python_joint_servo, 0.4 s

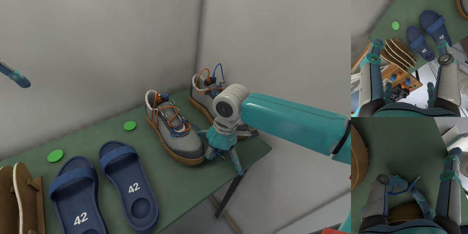R joints -2 20 -14 88 19 -81 -83, 310 -332 -1, 0 1 -100, -8 100 1, 15, tips 0 -14 111, 91 0 113, 0 14 111, -96 0 109. L joints 74 30 -69 84 -101 89 -23, 479 88 312, 0 0 -100, 0 -100 0, 126, tips 0 73 123, 73 0 123, 0 -73 123, -73 0 123. Torso joints 665. Base. Head -36 44. Camera 142 -48 463, 58 -42 -70, -59 -81 0
right.servo_j([-0.043, 0.346, -0.245, 1.531, 0.334, -1.412, -1.449])
right.gripper.move(0.015)
right.move_thumb(0.000, -0.014, 0.111)
right.move_index(0.091, 0.000, 0.113)
right.move_middle(0.000, 0.014, 0.111)
right.move_ring(-0.096, 0.000, 0.109)
left.servo_j([1.286, 0.524, -1.203, 1.473, -1.766, 1.557, -0.401])
left.gripper.move(0.126)
left.move_thumb(0.000, 0.073, 0.123)
left.move_index(0.073, 0.000, 0.123)
left.move_middle(0.000, -0.073, 0.123)
left.move_ring(-0.073, 0.000, 0.123)
torso.move(0.665)
base.move(0.000, 0.000, 0.000)
head.move(-0.629, 0.775)

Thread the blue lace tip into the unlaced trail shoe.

right.servo_j([-0.044, 0.345, -0.245, 1.532, 0.334, -1.410, -1.448])
right.gripper.move(0.003)
right.move_thumb(0.000, -0.007, 0.111)
right.move_index(0.097, 0.000, 0.108)
right.move_middle(0.000, 0.007, 0.111)
